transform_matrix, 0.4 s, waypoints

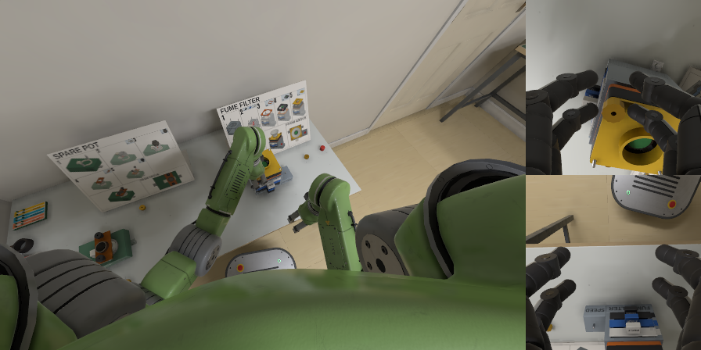R 232 -190 179, 0 0 -100, -26 97 0, 79, tips 18 -48 147, 18 47 146, -18 48 147, -18 -48 147. L 422 -27 162, 0 0 -100, 88 48 0, 28, tips 19 22 147, 18 -22 147, -18 -23 146, -18 23 147. Base. Camera 93 -11 856, 44 -7 -89, -17 -99 0
right matrix: -0.966 -0.257 0.004 0.232 -0.257 0.966 0.003 -0.190 -0.005 0.001 -1.000 0.179; gripper: 0.079; thumb: 0.018 -0.048 0.147; index: 0.018 0.047 0.146; middle: -0.018 0.048 0.147; ring: -0.018 -0.048 0.147
left matrix: -0.484 0.875 0.003 0.422 0.875 0.484 0.002 -0.027 0.001 0.004 -1.000 0.162; gripper: 0.028; thumb: 0.019 0.022 0.147; index: 0.018 -0.022 0.147; middle: -0.018 -0.023 0.146; ring: -0.018 0.023 0.147
base: 0.000 0.000 0.000

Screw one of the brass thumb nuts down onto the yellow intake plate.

right matrix: -0.966 -0.257 0.013 0.232 -0.257 0.966 0.001 -0.190 -0.013 -0.003 -1.000 0.179; gripper: 0.080; thumb: 0.018 -0.049 0.148; index: 0.018 0.048 0.146
left matrix: -0.985 0.172 0.001 0.413 0.172 0.985 -0.003 -0.039 -0.002 -0.003 -1.000 0.162; thumb: 0.019 0.022 0.146; index: 0.018 -0.021 0.146; middle: -0.018 -0.024 0.146
